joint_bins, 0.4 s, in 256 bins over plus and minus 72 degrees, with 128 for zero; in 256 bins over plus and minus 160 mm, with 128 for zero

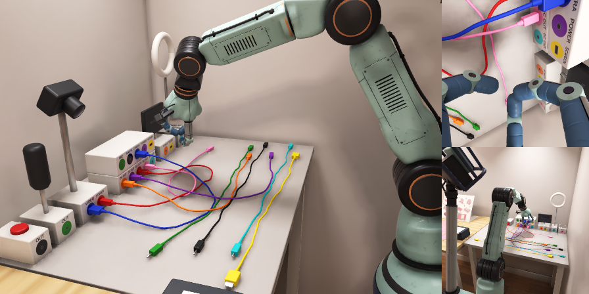R joints -2 9 87 -27 53 61, 581 -69 115, 34 -35 -88, 61 -62 48, 13, tips 0 -29 133, 7 2 134, -6 2 134. Torso joints 51. Base. Camera 149 843 446, 30 -89 -35, -95 -32 -2

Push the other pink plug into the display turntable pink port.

136 135 118 124 138 148 15 128 131 127 128 128 128 128 129 128 128 128 128 128
